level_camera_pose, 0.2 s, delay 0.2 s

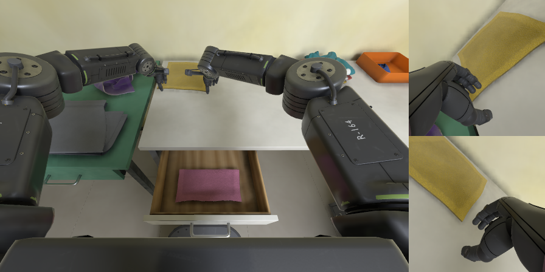R 17 429 571, 0 100 3, 8 -3 100, 39, tips 12 14 104, 17 65 105, 3 65 105, -11 65 102, -23 67 92. L -188 430 590, 0 100 3, -8 3 -100, 38, tips 13 -14 104, 18 -65 105, 3 -65 105, -10 -65 102, -23 -67 92. Base. Head 0 54. Camera 1272, 0 82 58, 100 0 0
R504607393500600503508497600039t500500500i500500500m500500500r500500500l500500500 L453607397500600503492503400038t500500500i500500500m500500500r500500500l500500500 B500500500 E500500

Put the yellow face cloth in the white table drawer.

Ri500501500r500501500 Li500499500r500499500 B589507500
